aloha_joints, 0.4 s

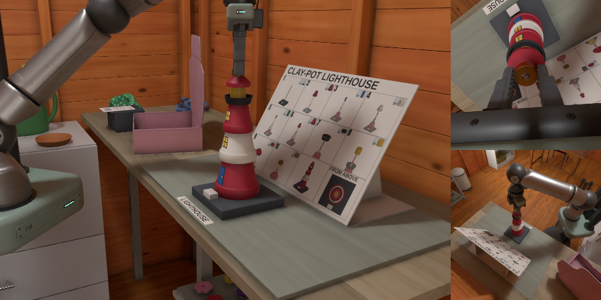R joints -52 47 -86 64 49 105 144, 577 132 298, 0 0 -100, -34 94 0, 27. Torso joints 448. Base. Camera 838 -707 392, -31 91 -29, 95 33 1
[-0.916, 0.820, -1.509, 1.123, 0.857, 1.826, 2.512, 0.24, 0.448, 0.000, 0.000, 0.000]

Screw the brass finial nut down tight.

[-0.912, 0.858, -1.568, 1.115, 0.906, 1.864, 2.761, 0.38, 0.448, 0.000, 0.000, 0.000]
